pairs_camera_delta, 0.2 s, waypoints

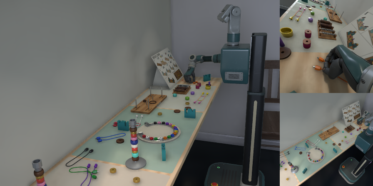R 439 -78 2370, 24 97 8, -77 24 -59, 0, tips 18 37 107, 19 51 108, 6 43 74, -10 40 66, -22 39 60. Base. Camera 699, -6 -95 -32

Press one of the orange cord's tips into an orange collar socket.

position x=+0 y=-20 z=-6 rotation rx=-0.1 ry=+0.0 rz=-0.1 grip=+1 thumb thumb_x=+3 thumb_y=+20 thumb_z=-13 index index_x=+4 index_y=-18 index_z=-14 middle middle_x=+0 middle_y=+0 middle_z=-4 ring ring_x=+0 ring_y=+0 ring_z=-5 little little_x=+1 little_y=+0 little_z=-3 | base forward=-1 left=+0 turn_left=+0.0
